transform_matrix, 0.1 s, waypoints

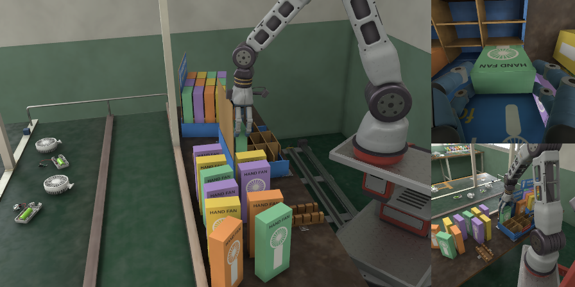R 565 -383 192, 8 -6 -99, 59 81 0, 81, tips 18 -48 146, 18 49 147, -18 49 147, -18 -48 146. Base. Camera 1546 492 834, -62 -63 -47, -70 72 -4
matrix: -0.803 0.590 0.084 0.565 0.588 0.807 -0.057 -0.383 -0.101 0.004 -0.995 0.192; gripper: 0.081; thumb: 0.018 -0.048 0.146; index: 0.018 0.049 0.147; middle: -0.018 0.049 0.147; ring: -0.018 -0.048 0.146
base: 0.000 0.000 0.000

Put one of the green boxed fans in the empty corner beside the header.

matrix: -0.798 0.596 0.087 0.565 0.593 0.803 -0.063 -0.383 -0.107 0.001 -0.994 0.190; gripper: 0.076; thumb: 0.018 -0.049 0.145; index: 0.018 0.049 0.148; middle: -0.018 0.049 0.148; ring: -0.018 -0.048 0.147
